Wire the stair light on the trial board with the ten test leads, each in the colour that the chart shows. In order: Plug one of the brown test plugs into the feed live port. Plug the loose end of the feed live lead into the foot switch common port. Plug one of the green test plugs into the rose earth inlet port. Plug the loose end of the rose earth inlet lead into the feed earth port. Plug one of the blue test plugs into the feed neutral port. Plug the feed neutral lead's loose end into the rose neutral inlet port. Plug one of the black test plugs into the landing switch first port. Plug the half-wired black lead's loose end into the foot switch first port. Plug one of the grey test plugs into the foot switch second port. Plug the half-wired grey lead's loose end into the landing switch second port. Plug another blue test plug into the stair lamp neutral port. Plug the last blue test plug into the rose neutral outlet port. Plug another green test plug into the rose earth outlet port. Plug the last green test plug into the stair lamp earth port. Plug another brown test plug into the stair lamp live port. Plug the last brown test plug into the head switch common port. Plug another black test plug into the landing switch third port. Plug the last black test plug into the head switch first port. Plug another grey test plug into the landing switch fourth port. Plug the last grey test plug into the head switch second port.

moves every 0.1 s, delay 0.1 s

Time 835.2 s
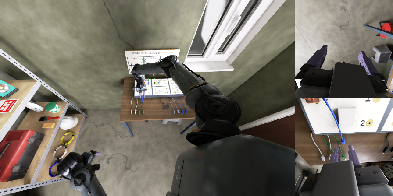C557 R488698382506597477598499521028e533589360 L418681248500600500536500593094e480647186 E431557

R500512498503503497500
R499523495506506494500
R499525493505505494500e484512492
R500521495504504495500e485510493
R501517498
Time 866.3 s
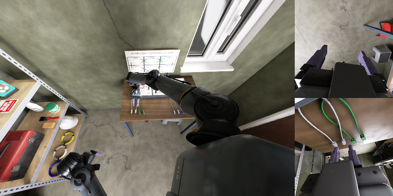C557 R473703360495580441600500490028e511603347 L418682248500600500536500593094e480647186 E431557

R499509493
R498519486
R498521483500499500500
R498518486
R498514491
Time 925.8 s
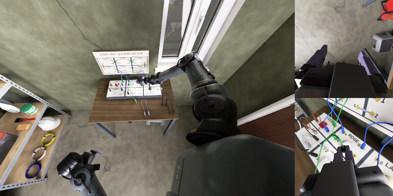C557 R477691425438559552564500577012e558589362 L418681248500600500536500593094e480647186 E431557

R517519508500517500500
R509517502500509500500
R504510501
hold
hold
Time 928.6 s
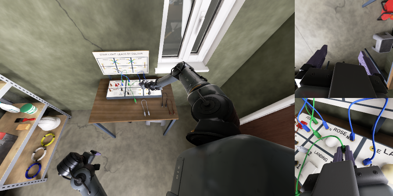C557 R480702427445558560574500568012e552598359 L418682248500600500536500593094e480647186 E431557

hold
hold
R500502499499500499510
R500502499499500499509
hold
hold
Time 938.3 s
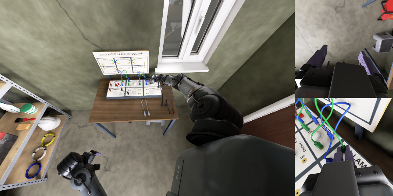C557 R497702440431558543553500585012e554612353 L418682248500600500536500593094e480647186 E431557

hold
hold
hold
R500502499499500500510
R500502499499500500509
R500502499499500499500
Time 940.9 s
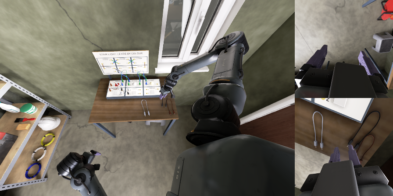C557 R538686366488599488586516548028e590560355 L418681248500600500536500593094e480647186 E431557

R528510474478510484500
R526516477478510484500
R522524482479510485500
R518529487480510485500
R512527493484508488500
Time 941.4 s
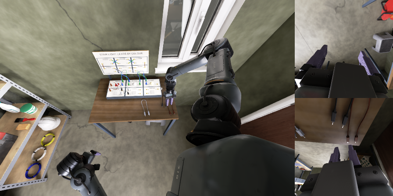C557 R550694356508588454596506528028e577574360 L418681248500600500536500593094e480647186 E431557

R506522498490505493500
R504513500495502496500
hold
R500501501
hold
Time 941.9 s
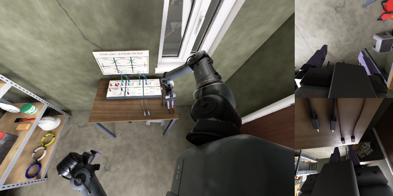C557 R553702355513580442598500521028e570584361 L418681248500600500536500593094e480647186 E431557

R500502499
R500510493501500501500
R501519487
R502521485
R502518488
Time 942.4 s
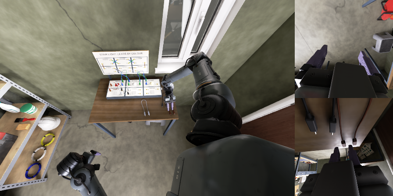C557 R554710349512581442598500521028e569586361 L418681248500600500536500593094e480647186 E431557

R502514491
R502511493501500500500
R501506496
R500502498
hold
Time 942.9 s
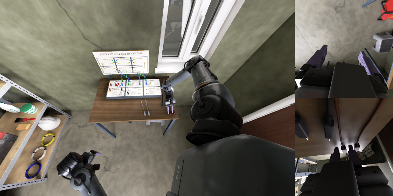C557 R554714347512581443598500521028e569589360 L418681248500600500536500593094e480647186 E431557

R500500500500500500472
hold
hold
hold
hold
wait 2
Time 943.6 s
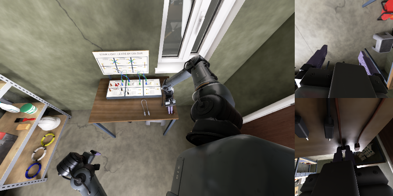C557 R554714347512581443598500521012e569589360 L418681248500600500536500593094e480647186 E431557

hold
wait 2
R500487501500499501500
R499473501501499502500
R498465504505498505500
R497462505508496510500
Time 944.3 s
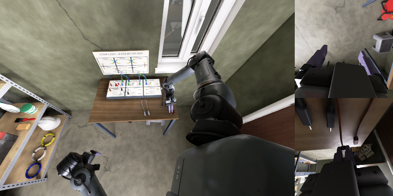C557 R554704347510584446597503523012e575579360 L418681248500600500536500593094e480647186 E431557

R496463507511495516500
R495465508514495521500e538446484
R493466508517495523500e537449478
R492467508519496523500e536454473
R493467509520495521500
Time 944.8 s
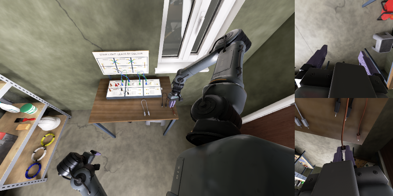C557 R550683352477594476587531539012e594552351 L418682248500600500536500593094e480647186 E431557

R493465510521494519500
R493464510522491515500
R492463510523487511500
R491463511522484507500
R489463513521481504500
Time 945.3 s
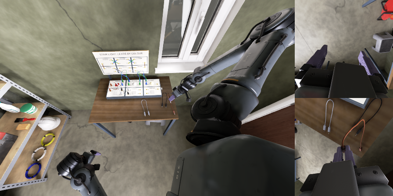C557 R546663358458591506566525571012e605534335 L418682248500600500536500593094e480647186 E431557

R485464517520479504500
R480466521518478505500
R474471527517480507500
R469476531517483510500
R473484526513488510500
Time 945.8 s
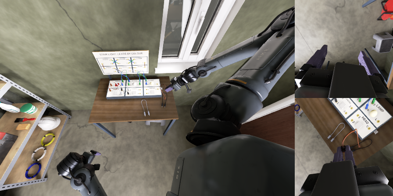C557 R534647370444581517536505593012e607529330 L418681248500600500536500593094e480647186 E431557

R482491517508493507500
R491496508504497504500
R497499502501499501500
R500500500
hold
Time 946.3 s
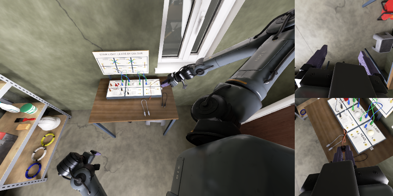C557 R529645375438576519529500596012e608532331 L418681248500600500536500593094e480647186 E431557

hold
hold
hold
hold
hold
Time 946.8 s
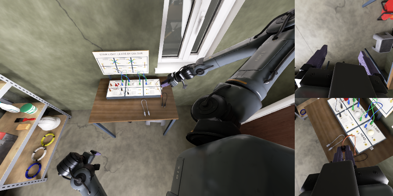C557 R529645375438576519529500596012e608532331 L418681248500600500536500593094e480647186 E431557

hold
hold
hold
hold
hold
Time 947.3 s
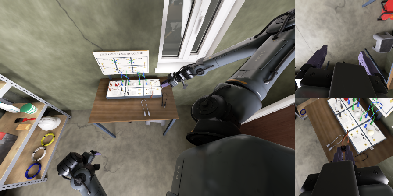C557 R529645375438576519529500596012e608532331 L418681248500600500536500593094e480647186 E431557

hold
hold
hold
hold
hold
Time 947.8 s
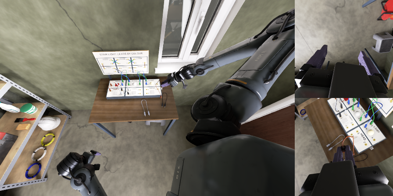C557 R529645375438576519529500596012e608532331 L418681248500600500536500593094e480647186 E431557

hold
hold
R500515504501500502500
R500530508501500503500
R499538511500501502500
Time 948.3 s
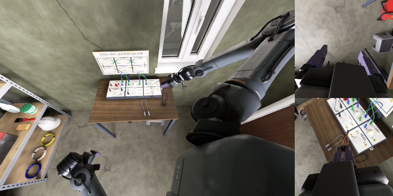C557 R529651376436574519529500596012e607537335 L418682248500600500536500593094e480647186 E431557

R498540516500503500500
R497540523499505497500
R496539531499508495500
R493535543501509495500
R490530552503509498500
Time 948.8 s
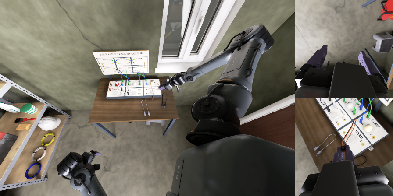C557 R526675395443577527541499591012e598554349 L418681248500600500536500593094e480647186 E431557

R489526557506507506500
R490524558507505513500
R493522552506503514500
R494519547505501513500
R501518538504504510500
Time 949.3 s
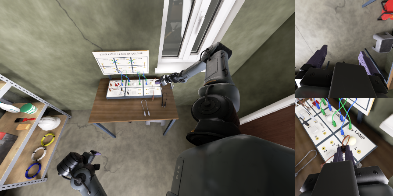C557 R522686421431563537546499589012e579577360 L418681248500600500536500593094e480647186 E431557

R513518525502511505500
R520520515501513502500
R516520508501510501500
R509516503500505500500
R503508501500502500500
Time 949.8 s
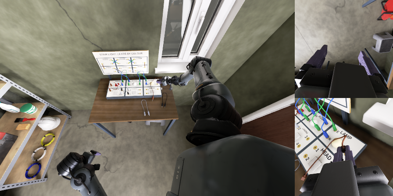C557 R528696429435558549560500580012e571590359 L418681248500600500536500593094e480647186 E431557

R501501500
hold
hold
hold
R500504501
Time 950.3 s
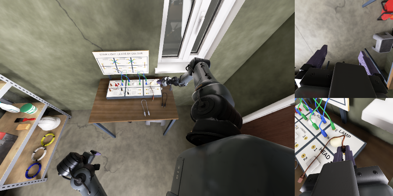C557 R528697429435558549560500580012e571591359 L418681248500600500536500593094e480647186 E431557

R500508501
R500509500
R500507500
R500505500
hold
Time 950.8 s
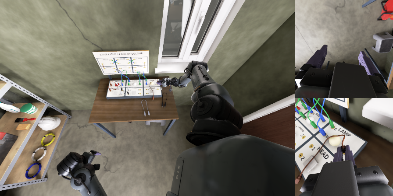C557 R528700429435558549560500580012e569595358 L418682248500600500536500593094e480647186 E431557

hold
R501508500
R501512500
R500513500500501499500
R500515500
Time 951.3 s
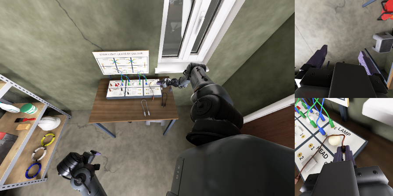C557 R528702429434557549560501580012e568598357 L418682248500600500536500593094e480647186 E431557

R500513500
hold
R500507500
R500503499
hold
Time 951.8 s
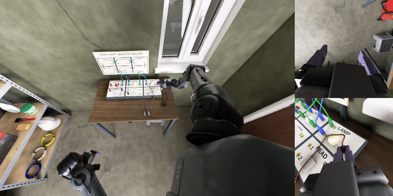C557 R528702429434557550561500580012e568598357 L418682248500600500536500593094e480647186 E431557

R501502500
hold
hold
R501502500499500499510
R501502500499500499509
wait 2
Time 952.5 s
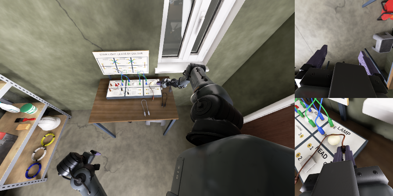C557 R528703429435558549561500580022e568598357 L418681248500600500536500593094e480647186 E431557

hold
hold
R501499499
R508491494
R515483488499501499507
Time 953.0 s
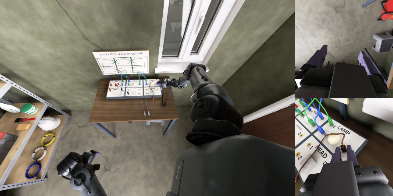C557 R529701428435558549561500579021e570595358 L418681248500600500536500593094e480647186 E431557

R513480479495505497500
R506482470490509495500
R496485462485514494500
R489489458481517492500
R485492458479518491500
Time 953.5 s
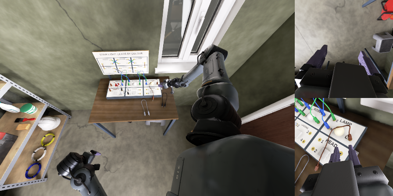C557 R531692411452574547576509564028e584570358 L418682248500600500536500593094e480647186 E431557

R485494462478518491500
R485498468478519491500
R486501473479519490500
R486504477479519490500
R486506482479520490500
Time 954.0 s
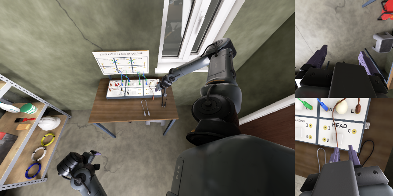C557 R523691393482596522596512525028e584568358 L418681248500600500536500593094e480647186 E431557

R485509485479520490500
R485510487480519490500
R486510490482517491500
R489509492484515493500
R494505495490509495500
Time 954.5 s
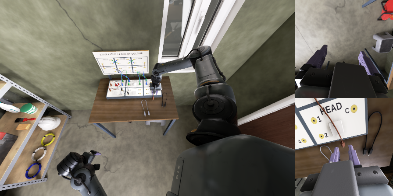C557 R516696387499600491600500492028e566580363 L418681248500600500536500593094e480647186 E431557

R498502499497503498500
hold
hold
hold
hold
R503503500501494509500
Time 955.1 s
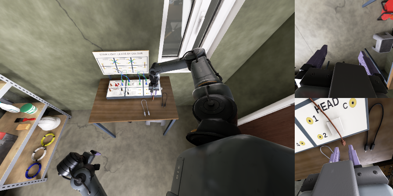C557 R515696387498600491600501492028e564581363 L418681248500600500536500593094e480647186 E431557

R507505499502489519500
R511505499503487524500
R509505499504486525500
R504508499503486525500
R502512498503487522500
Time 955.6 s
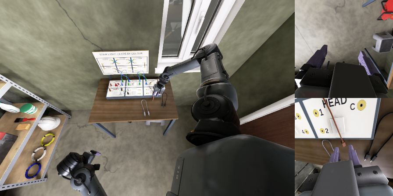C557 R519700387463592491591538515028e578574360 L418681248500600500536500593094e480647186 E431557

R497516497502492514500
R492518497501497506500
R490517498
R493513498500500500472
R497507499
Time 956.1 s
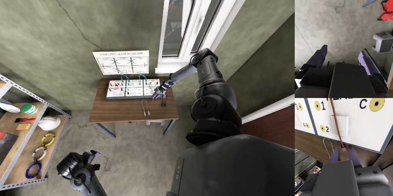C557 R516708385452587489584549522028e574581361 L418681248500600500536500593094e480647186 E431557

hold
hold
hold
hold
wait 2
R500488501501500500500
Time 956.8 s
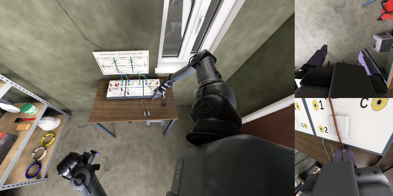C557 R516709385452587489584549522012e573582361 L418681248500600500536500593094e480647186 E431557

R501475502503501499500
R505467506508502498500
R508466509515504496500
R512469512521506494500e527472491
R513473515524506494500e523479490
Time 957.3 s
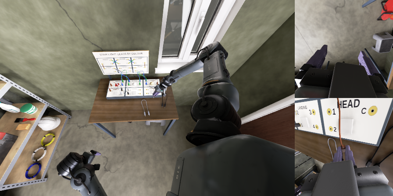C557 R518694388456590507588541526012e585567358 L418682248500600500536500593094e480647186 E431557

R513479516525506494500
R514485516526507493500
R514492516527508493500
R514498517527507493500
R512504520526507493500
